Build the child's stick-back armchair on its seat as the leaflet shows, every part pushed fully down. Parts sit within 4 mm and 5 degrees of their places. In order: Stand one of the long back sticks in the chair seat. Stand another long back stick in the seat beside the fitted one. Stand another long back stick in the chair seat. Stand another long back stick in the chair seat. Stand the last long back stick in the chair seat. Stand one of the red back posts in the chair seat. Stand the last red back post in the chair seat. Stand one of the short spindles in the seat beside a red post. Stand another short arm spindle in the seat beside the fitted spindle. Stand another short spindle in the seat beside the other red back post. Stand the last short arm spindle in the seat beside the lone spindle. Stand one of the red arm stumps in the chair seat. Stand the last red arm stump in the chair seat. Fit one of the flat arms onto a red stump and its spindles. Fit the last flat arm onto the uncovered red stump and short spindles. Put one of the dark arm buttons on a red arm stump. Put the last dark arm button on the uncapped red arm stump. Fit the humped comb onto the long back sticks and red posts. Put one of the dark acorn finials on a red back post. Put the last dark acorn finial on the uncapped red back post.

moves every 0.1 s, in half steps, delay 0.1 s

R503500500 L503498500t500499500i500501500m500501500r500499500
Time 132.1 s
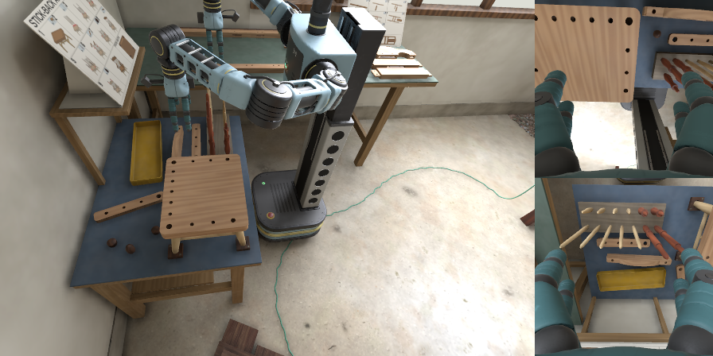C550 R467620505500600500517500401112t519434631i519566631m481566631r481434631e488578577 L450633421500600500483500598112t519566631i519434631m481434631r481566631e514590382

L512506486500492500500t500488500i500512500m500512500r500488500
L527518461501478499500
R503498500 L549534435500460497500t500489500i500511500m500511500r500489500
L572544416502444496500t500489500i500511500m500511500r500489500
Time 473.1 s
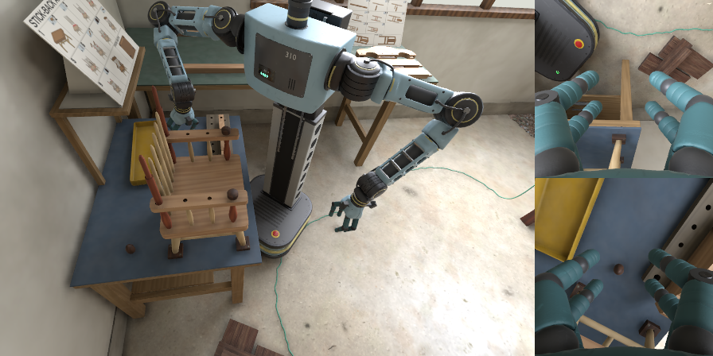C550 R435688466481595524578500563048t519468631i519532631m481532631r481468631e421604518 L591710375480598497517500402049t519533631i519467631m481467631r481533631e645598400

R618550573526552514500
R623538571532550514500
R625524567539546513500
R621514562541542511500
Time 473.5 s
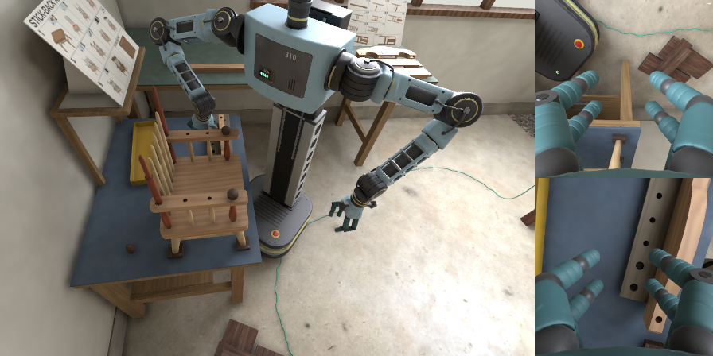C550 R454698478484590541593500537048t519468631i519532631m481532631r481468631e421615511 L591710375480598497517500402049t519533631i519467631m481467631r481533631e645598401

R596516547535532508500
R565520535527522505500
R533518521515512502500
hold
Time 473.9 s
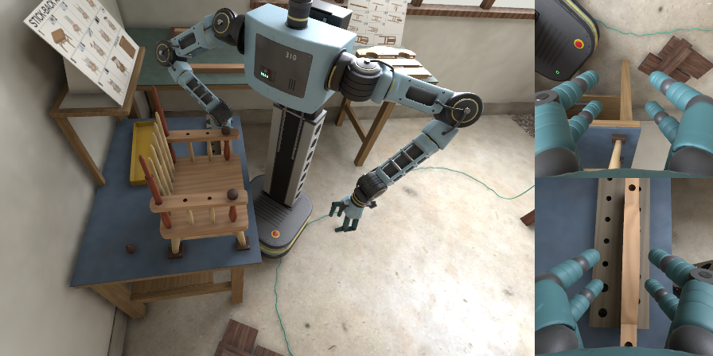C550 R471701487489579561598501517048t519468631i519532631m481532631r481468631e426629503 L591710374480598497517500402049t519533631i519467631m481467631r481533631e645598401

hold
hold
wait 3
R499502499
hold
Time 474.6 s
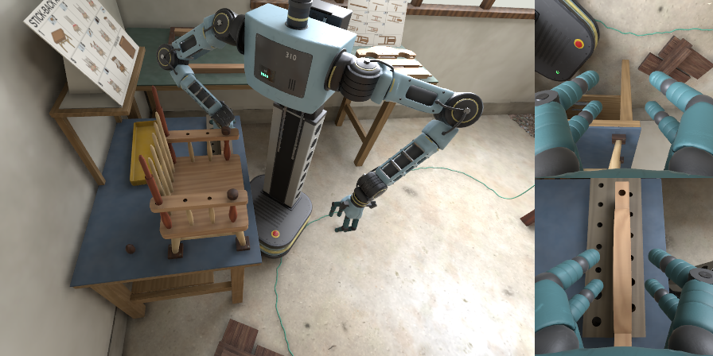C550 R472702489490577563599500515048t519468631i519532631m481532631r481468631e426630502 L591710374480598497517500402049t519533631i519467631m481467631r481533631e645598401

hold
hold
hold
R498516507
R497534511
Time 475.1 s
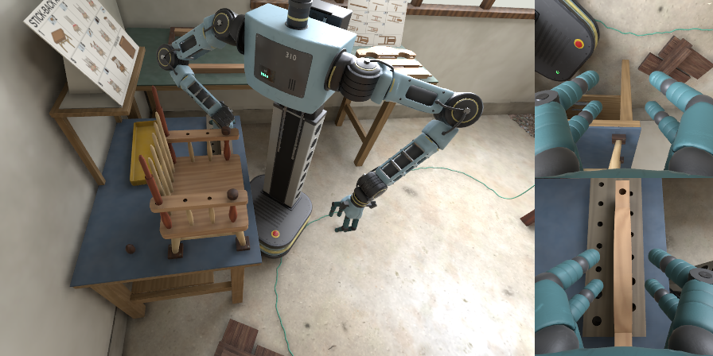C550 R472702488490577563599500515048t519468631i519532631m481532631r481468631e426631502 L591710374480598497517500402049t519533631i519467631m481467631r481533631e645598401

R497548517
R497554517
R497554517
R497554517
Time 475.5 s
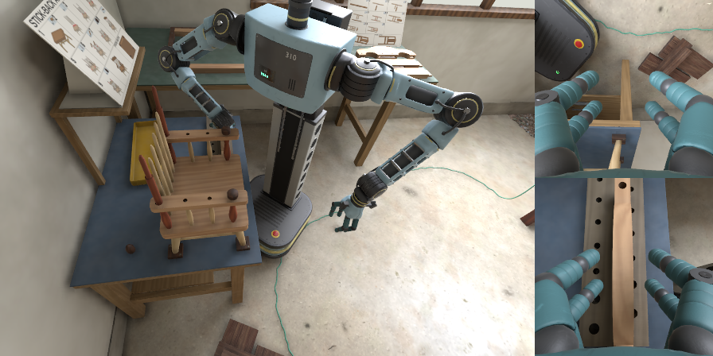C550 R472709490490577564599500515048t519468631i519532631m481532631r481468631e428632502 L591710374480598497517500402049t519533631i519467631m481467631r481533631e645598401

R498552515
R497546514
R498532510
hold
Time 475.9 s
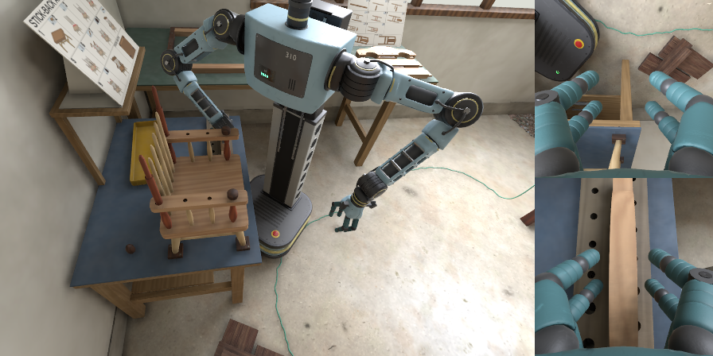C550 R471717493490576564599500515048t519468631i519532631m481532631r481468631e429635502 L591710374480598497517500402049t519533631i519467631m481467631r481533631e645598401

hold
Rt500505500i500495500m500495500r500505500
hold
Rt500505500i500495500m500495500r500505500
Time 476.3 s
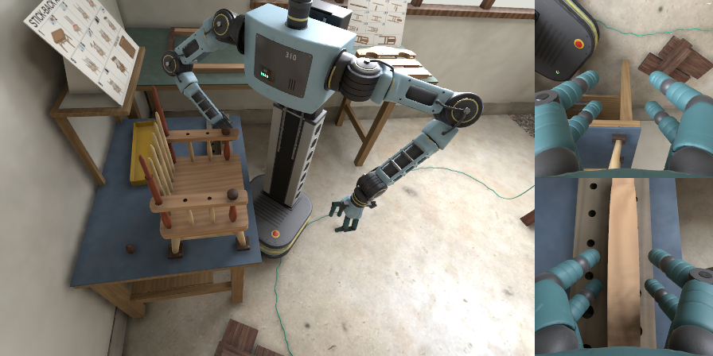C550 R471719493490577563599500515046t519469631i519532631m481531631r481469631e430635502 L591710374480598497517500402049t519533631i519467631m481467631r481533631e645598401

Rt500505500i500495500m500495500r500505500
Rt500505500i500494500m500495500r500505500
Rt500505500i500494500m500495500r500505500
Rt500506500i500494500m500495500r500505500
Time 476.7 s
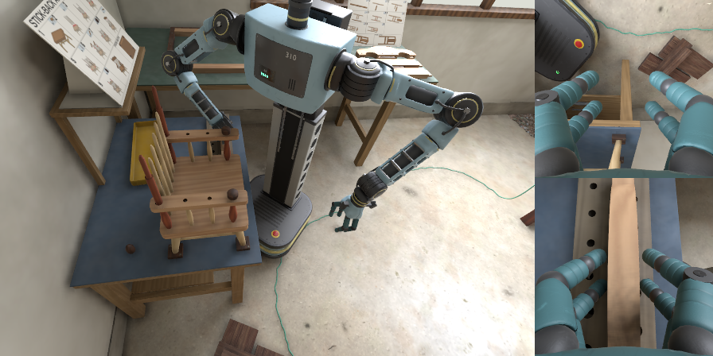C550 R471719493490577563599500515033t519476631i519525631m481525631r481475631e430635502 L591710374480598497517500402049t519533631i519467631m481467631r481533631e645598401

Rt500506500i500494500m500495500r500505500
Rt500506500i500494500m500495500r500505500
Rt500500499i500499500m500495500r500505500
Rt500506498i500493497m500494498r500506498
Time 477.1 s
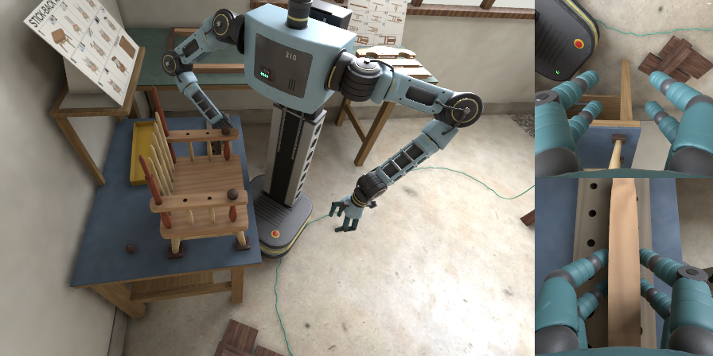C550 R471719493490577563599500515024t519480631i519520632m481520632r481481631e430635502 L591710374480598497517500402049t519533631i519467631m481467631r481533631e645598401

Rt500515494i500479491m500481492r500518492
Rt500523490i500468484m500469484r500530485
Rt500524488i500465481m500467481r500533482
Rt500523489m500467482
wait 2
R500472500
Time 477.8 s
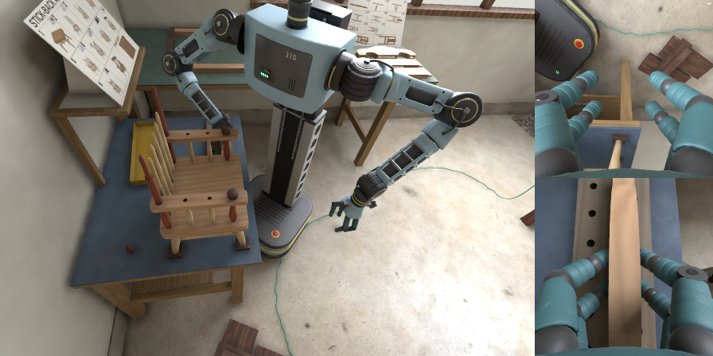C550 R471720493490577563599500515019t519483630i519518631m481518631r481482630e430635502 L591710375480598497517500402049t519533631i519467631m481467631r481533631e645598401

R499446499
R490418493500496500500e476462509
R477406484501494501500
R457396472501492501500
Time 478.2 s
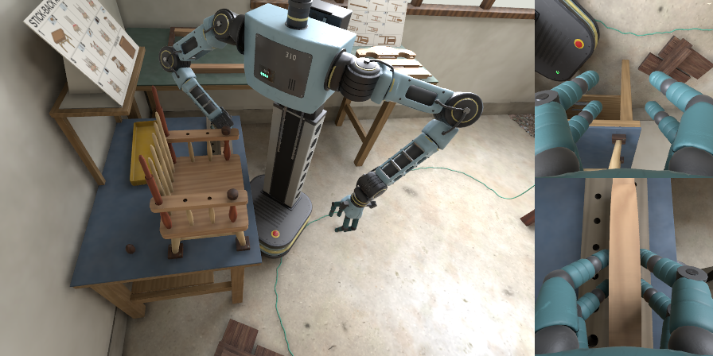C550 R470711492490577563599500516020t519483630i519518631m481518631r481482630e428632504 L591710375480598497517500402049t519533631i519467631m481467631r481533631e645598401

R443392463503492500500
R432388459501496499500
R428382461
R428376466501504501500
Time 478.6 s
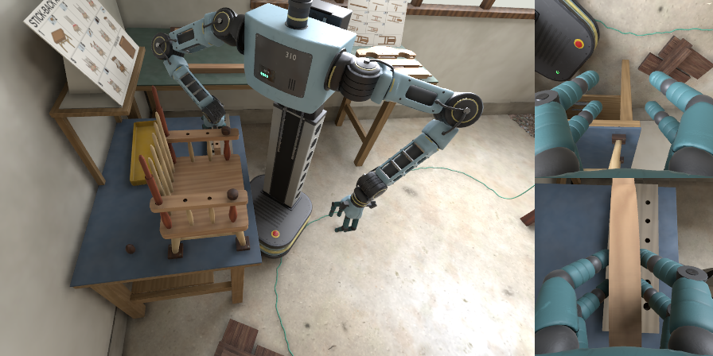C550 R461693486488577562598500519019t519483630i519518631m481518631r481482630e423623505 L591710374480598497517500402049t519533631i519467631m481467631r481533631e645598401

R433372472501508501500
R443372480501512501500
R451374483501514501500e489424524
R461384484503514500500e490426510
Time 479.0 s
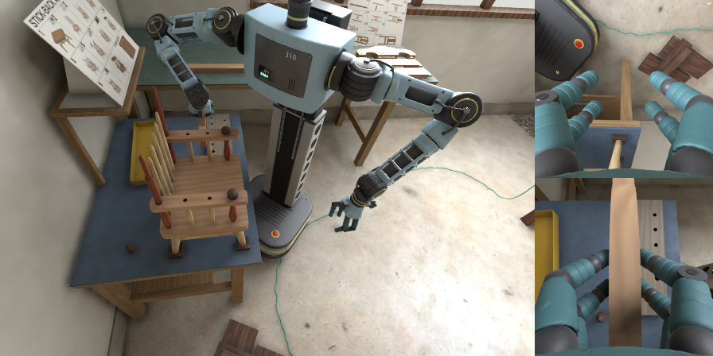C550 R451673482491577563599500515019t519483630i519518631m481518631r481482630e420611510 L591710374480598497517500402049t519533631i519467631m481467631r481533631e645598401

R469396485503514500500e488426505
R478408485503514500500e493430501 Le501500499
R482412487501512501500e494430497 Le501500499
R486416485e496426493 Le501500501
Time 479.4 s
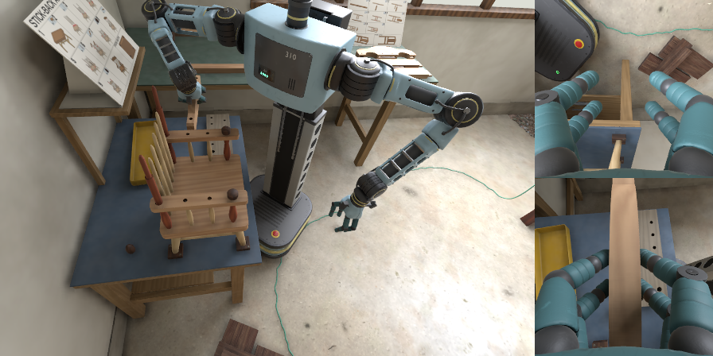C550 R446656479496577564600500507019t519483630i519518631m481518631r481482630e418599512 L590710375480598497517500402049t519533631i519467631m481467631r481533631e645598400

R488418484500502500500e499424490
R489416483501498499500e500422486
R489402477503482500500e502406473
R491384467501464501500e513382455
